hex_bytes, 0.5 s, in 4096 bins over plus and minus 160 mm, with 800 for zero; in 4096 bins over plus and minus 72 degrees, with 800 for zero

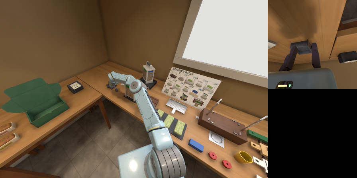R -242 641 745, -26 94 23, -65 1 -76, 43. Base. Head -17 41. Camera 706, 0 66 75, 100 0 0

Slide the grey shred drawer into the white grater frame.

68A79E80188C6528ECA9B800800800800800
